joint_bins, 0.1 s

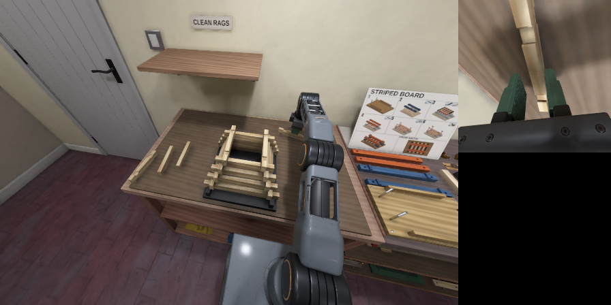R joints 3 61 36 -3 72 -75, 722 -45 869, 18 -6 -98, -94 29 -19, 27. Torso joints 372. Base. Camera 17 182 1398, 66 13 -74, 20 -98 0

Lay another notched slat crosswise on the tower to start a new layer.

128 130 129 128 125 128 74 128 128 128 128
